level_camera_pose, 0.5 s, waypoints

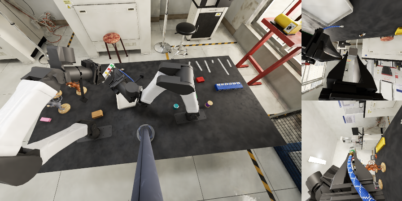R -191 427 415, -68 -19 71, -2 97 24, 11. L -269 436 358, 34 64 69, -87 -6 49, 21. Camera 625, 0 89 46, 100 0 0
R452607354432481571498597524011 L433609339534564569413494549021

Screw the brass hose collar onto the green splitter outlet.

R452607354431490572485599499001 L432609340533564569413493548011
